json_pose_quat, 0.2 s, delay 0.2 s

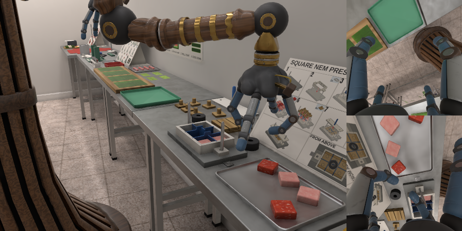R 400 -635 115, 0 1 -100, -32 95 1, 45, tips 0 -33 162, 146 0 157, 0 32 163, -146 0 158. L 425 250 326, 0 0 -100, 0 -100 0, 195, tips 0 110 179, 110 0 179, 0 -110 179, -110 0 179. Base. Camera -236 -1057 424, 59 73 -34, 77 -63 -2
{"right": {"position": [0.400, -0.635, 0.115], "rotation": [0.002, -0.161, 0.987, 0.006], "gripper": 0.045, "thumb": [0.000, -0.033, 0.162], "index": [0.146, 0.000, 0.157], "middle": [0.000, 0.032, 0.163], "ring": [-0.146, 0.000, 0.158]}, "left": {"position": [0.425, 0.250, 0.326], "rotation": [0.000, -1.000, 0.000, 0.001], "gripper": 0.195, "thumb": [0.000, 0.110, 0.179], "index": [0.110, 0.000, 0.179], "middle": [0.000, -0.110, 0.179], "ring": [-0.110, 0.000, 0.179]}, "base": [0.000, 0.000, 0.000]}

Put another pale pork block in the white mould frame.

{"right": {"position": [0.401, -0.650, 0.111], "rotation": [-0.002, -0.190, 0.982, -0.002], "thumb": [0.000, -0.033, 0.163]}, "left": {"position": [0.425, 0.251, 0.325]}}
